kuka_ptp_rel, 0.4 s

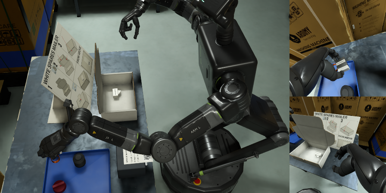R joints 15 70 22 127 -88 74 -134, 413 -285 962, 0 58 -82, 100 0 0, 29, tips 15 25 124, 24 69 125, 6 69 125, -10 40 66, -21 39 60. L joints 76 23 -32 61 27 -75 37, 750 277 875, 14 -13 -98, -94 -34 -9, 43, tips 15 -18 124, 24 -76 125, 6 -77 125, -10 -40 59, -21 -40 54. Torso joints 179. Base. Camera 467 879 1852, -7 -65 -76, -99 10 0

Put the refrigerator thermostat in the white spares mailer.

R: PTP_REL {A1 -0.02, A2 -0.01, A3 0.06, A4 0.04, A5 0.00, A6 0.03, A7 0.03}
R: GRIP(29.6)
L: PTP_REL {A1 -0.94, A2 0.99, A3 0.38, A4 2.64, A5 0.52, A6 -1.21, A7 0.05}
L: GRIP(28.6)
L: SET_ring({ring_x -0.8, ring_y -1.6, ring_z -2.8})
L: SET_little({little_x -0.6, little_y -1.8, little_z -3.0})
